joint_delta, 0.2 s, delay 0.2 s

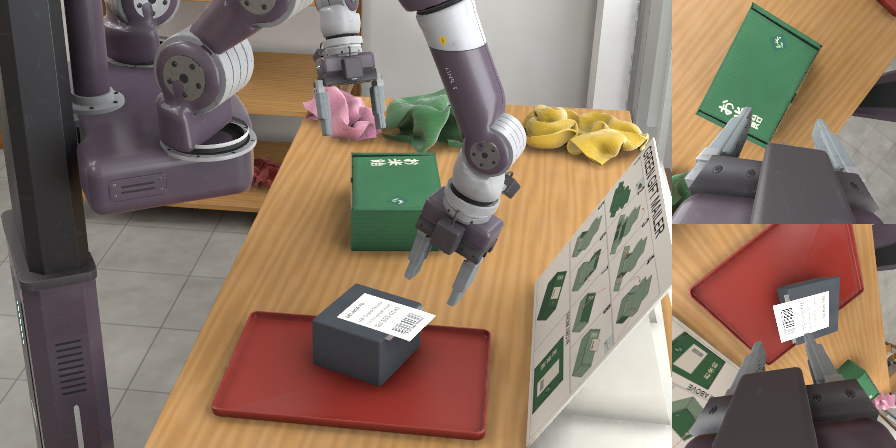R joints 43 40 14 102 4 42 96, 305 -410 154, -19 25 -95, -57 76 32, 57. L joints 6 14 58 82 42 38 -136, 406 126 159, -2 -42 -91, -100 6 0, 88. Torso joints 795. Base. Camera -286 -1562 896, 32 83 -45, 93 -36 0

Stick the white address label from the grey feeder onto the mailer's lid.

R504506499494500504496500 L495499499501500498505500 B500500500
